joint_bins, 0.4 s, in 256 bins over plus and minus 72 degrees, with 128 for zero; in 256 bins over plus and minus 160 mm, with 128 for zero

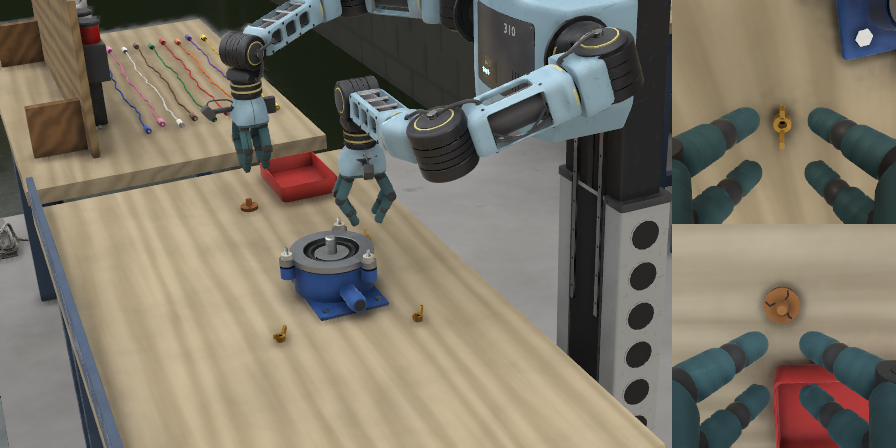R joints 90 67 -100 97 -91 80 -58, 478 -354 100, 0 0 -100, -3 -100 0, 17, tips 19 -17 131, 19 17 131, -19 17 131, -19 -17 131. L joints 72 0 -91 92 -107 89 78, 348 -100 61, -1 0 -100, 97 -24 0, 27, tips 19 21 131, 19 -22 131, -19 -22 131, -19 21 131. Torso joints 730. Base. Camera 1001 1622 907, -30 -86 -42, -93 35 -6

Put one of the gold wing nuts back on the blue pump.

128 128 128 128 128 128 128 40 128 128 128 128 128 128 128 128 128 128 128 128 128 128 128 127 128 127 128 62 128 128 128 128 128 128 128 128 128 128 128 128 128 128 128 128
